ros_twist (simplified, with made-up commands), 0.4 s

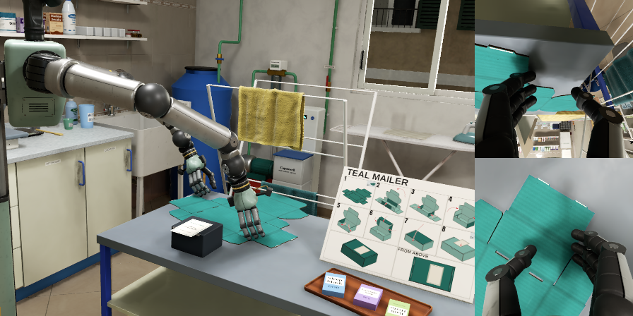R 678 -500 28, 33 -19 -93, -57 -82 -4, 56, tips 0 -38 145, 23 36 146, 0 36 146, -23 38 147. L 683 -64 33, 37 -44 -82, 81 58 5, 56, tips 0 37 145, 23 -37 147, 0 -36 147, -23 -36 147. Base. Camera -34 -1772 639, 43 87 -25, 90 -43 5

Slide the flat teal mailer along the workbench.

right_twist: {linear: {x: -0.068, y: 0.133, z: 0.001}, angular: {x: 0.01, y: -0.01, z: 0.01}}
right_gripper: {position: 0.056}
right_thumb: {thumb_x: 0.000, thumb_y: 0.000, thumb_z: 0.000}
right_index: {index_x: 0.000, index_y: 0.000, index_z: 0.000}
right_middle: {middle_x: 0.000, middle_y: 0.000, middle_z: 0.000}
right_ring: {ring_x: 0.000, ring_y: -0.005, ring_z: 0.000}
left_twist: {linear: {x: -0.066, y: 0.125, z: -0.003}, angular: {x: 0.07, y: 0.11, z: -0.17}}
left_gripper: {position: 0.056}
left_thumb: {thumb_x: 0.000, thumb_y: 0.000, thumb_z: 0.000}
left_index: {index_x: 0.000, index_y: 0.000, index_z: 0.000}
left_middle: {middle_x: 0.000, middle_y: 0.000, middle_z: 0.000}
left_ring: {ring_x: 0.000, ring_y: 0.000, ring_z: 0.000}
cmd_vel: {linear: {x: 0.000, y: 0.000}, angular: {z: 0.000}}
